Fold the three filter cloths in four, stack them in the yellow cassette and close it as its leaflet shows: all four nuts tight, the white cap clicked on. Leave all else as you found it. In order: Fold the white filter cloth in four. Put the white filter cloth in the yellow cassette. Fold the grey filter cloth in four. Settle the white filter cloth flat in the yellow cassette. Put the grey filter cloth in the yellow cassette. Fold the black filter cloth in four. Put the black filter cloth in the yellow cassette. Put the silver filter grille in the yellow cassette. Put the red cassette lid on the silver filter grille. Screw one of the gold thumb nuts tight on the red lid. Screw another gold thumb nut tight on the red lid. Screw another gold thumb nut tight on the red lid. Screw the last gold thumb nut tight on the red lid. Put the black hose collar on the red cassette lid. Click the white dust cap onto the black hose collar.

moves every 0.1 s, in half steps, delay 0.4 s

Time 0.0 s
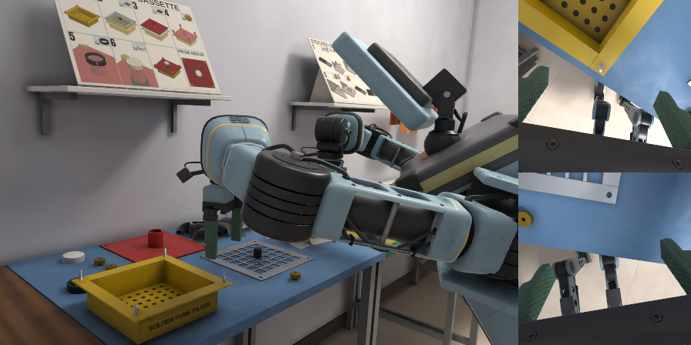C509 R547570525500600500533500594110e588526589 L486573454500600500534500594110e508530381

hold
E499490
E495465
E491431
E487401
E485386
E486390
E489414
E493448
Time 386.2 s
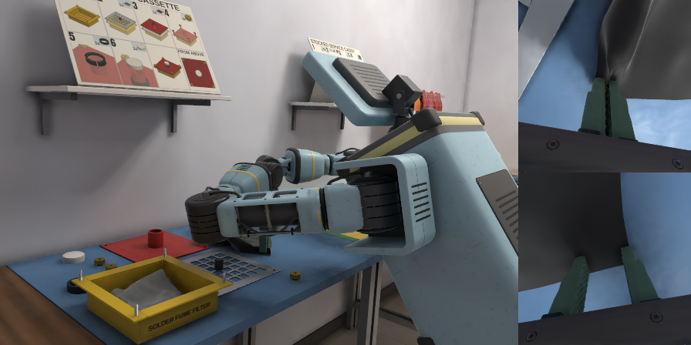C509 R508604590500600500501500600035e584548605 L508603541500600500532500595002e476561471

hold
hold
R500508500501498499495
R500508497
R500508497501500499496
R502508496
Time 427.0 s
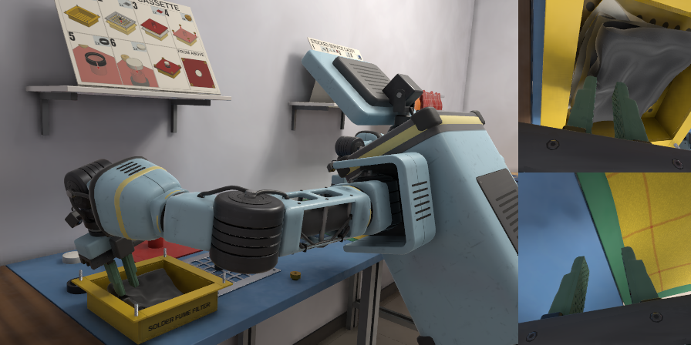C509 R573585587500600500573500568035e639537626 L441589442518596520565473571019e497544391

L517478507490500509500
L522480510490500509505
L525480513490500509500
L525478513490500509503
L528480513491500508500
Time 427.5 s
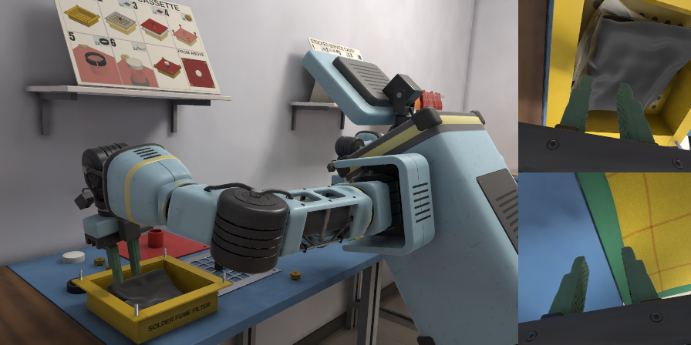C509 R573585587500600500573500568035e639537626 L442583441509599509567487573027e498544390

L528484516493500507503
L532490520
L533496521497500500500
L530498519
L523498517
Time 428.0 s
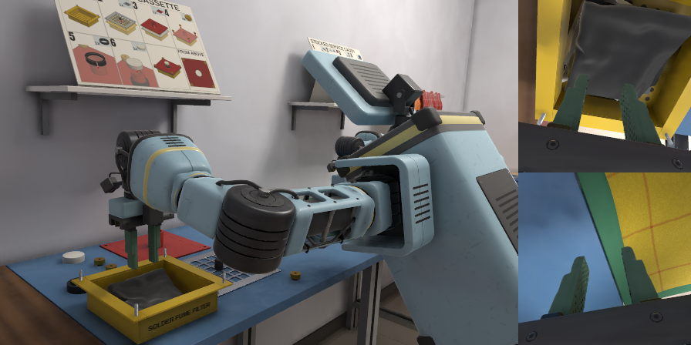C509 R573585587500600500573500568035e639537626 L449578445500600501567499574038e499543388

L516498512
L514500509500500500503
hold
hold
hold
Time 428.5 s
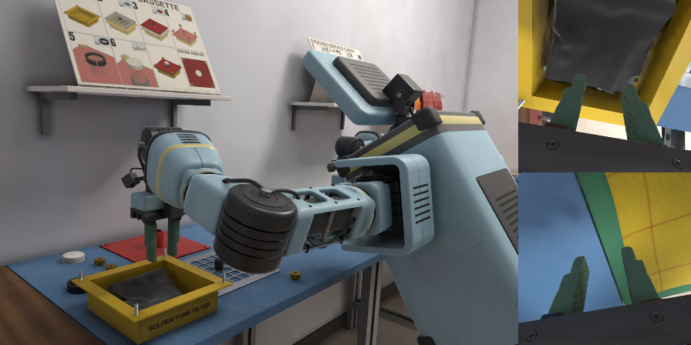C509 R573585587500600500573500568035e639537626 L456577449500600499567501574038e499543388

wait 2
L504500510
L507500520
L511502533
L515504543501500499500
L521504556
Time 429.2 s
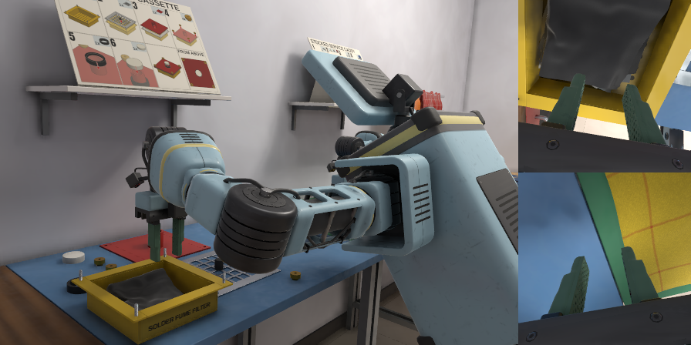C509 R573585587500600500573500568035e639537626 L457577451500600499567501574041e499543389

L525504564
L525504566
L525504566
L525504566
L525506569
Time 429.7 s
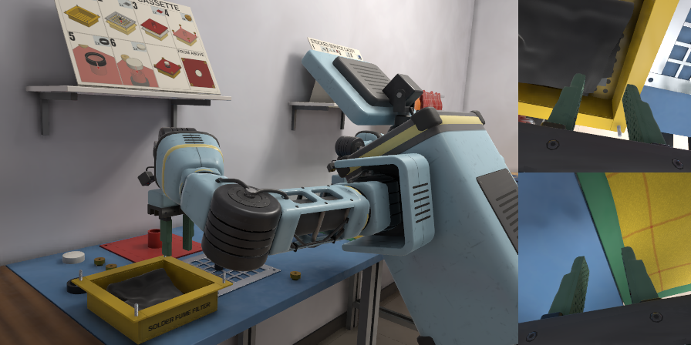C509 R573585587500600500573500568035e639537626 L462578463500600500567500574041e493544395

L523510568
L524514565e471504551
L524520565
L522522563
L522526563
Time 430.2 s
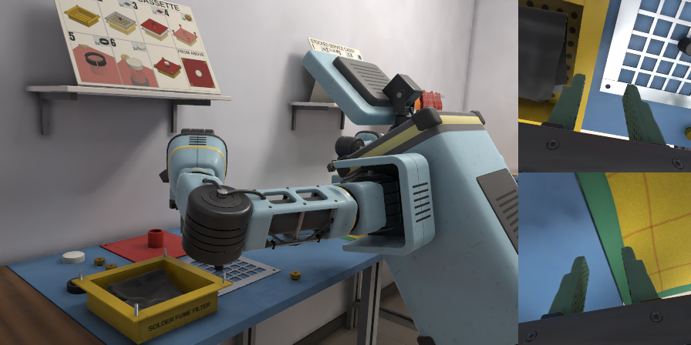C509 R573585587500600500573500568035e639537626 L469579481500600500567500574041e483547408

L522526563
L521526562
L520528558
L514532539
L507536520
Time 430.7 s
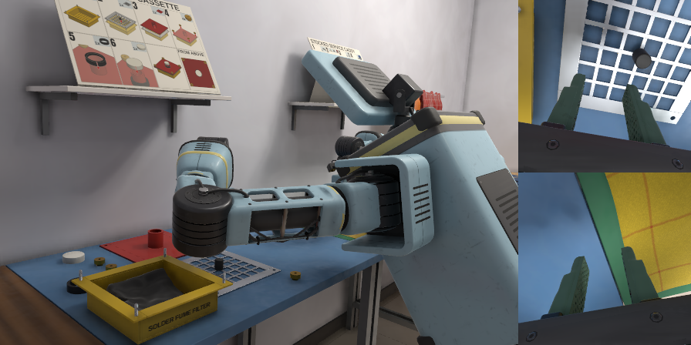C509 R573585587500600500573500568035e639537626 L475585498500600500567500574041e477550423

L503532506
L501524501
L500514500
hold
hold
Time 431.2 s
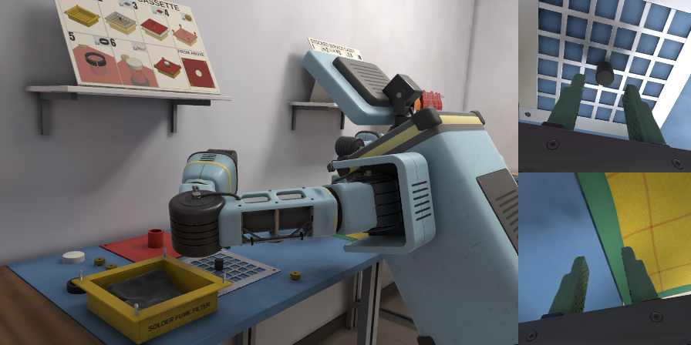C509 R573585587500600500573500568035e639537626 L479594507500600500567500574041e475555431

hold
L500504500
L500508500500500500497
L499512499
L499514499
L499518499
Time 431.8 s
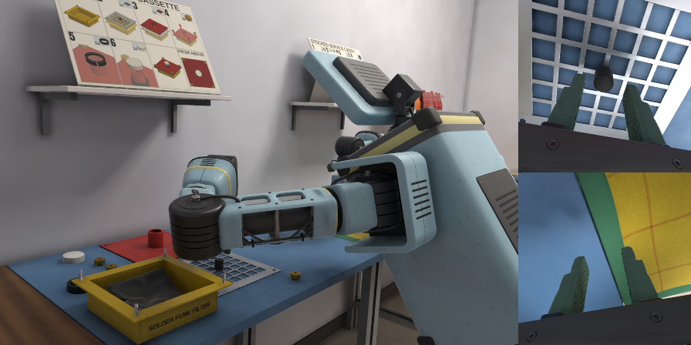C509 R573585587500600500573500568035e639537626 L479596507500600500567500574041e475555431

L499522499500500500497
L500520500
L500518500
L500514500
L500508500
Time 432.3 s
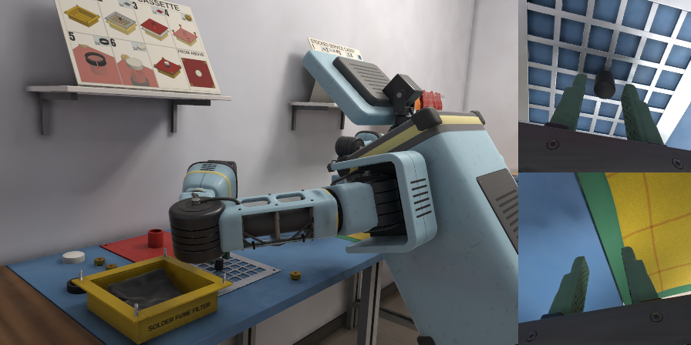C509 R573585587500600500573500568035e639537626 L478600507500600500567500574035e475557430

L500504500
hold
L500500500
hold
L500500500500500500466
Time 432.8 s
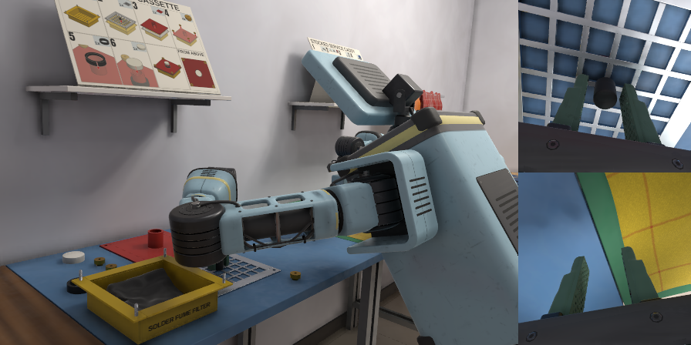C509 R573585587500600500573500568035e639537626 L478603507500600500567500574035e475558430

hold
hold
hold
hold
hold
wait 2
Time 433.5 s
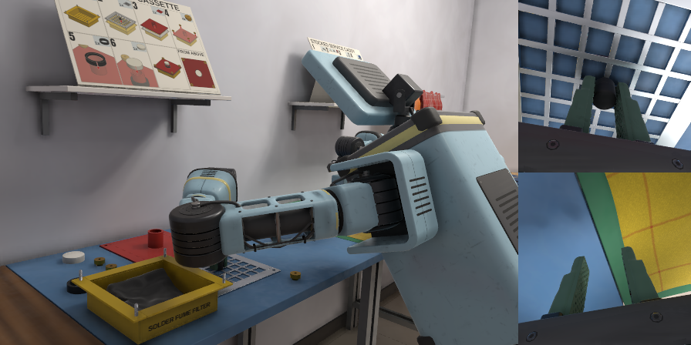C509 R573585587500600500573500568035e639537626 L478603507500600500567500574021e475558430

hold
L500494500
L500486500
L500476500
L500470500
L501462501e497482506
L501456501500500503500e496476504
L500448500
L501444499
L503440500
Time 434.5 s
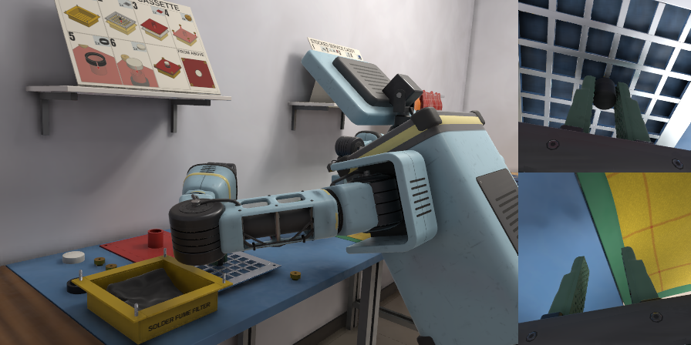C509 R573585587500600500573500568035e639537626 L478599507500600500567500574021e475556431

L504442499e497470506
L502448493e500462500
L497458484e502474487
L487474471e507484475
L479488459
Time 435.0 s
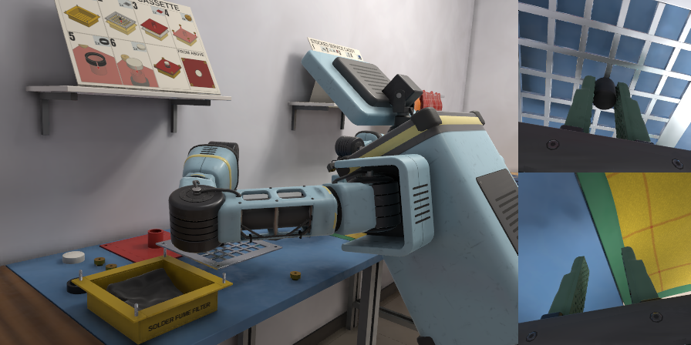C509 R573585587500600500573500568035e639537626 L479584507499600500567500574021e474549432

L476494452
L474500448499502499500
L474498448
L474498448500500500500
L474498448
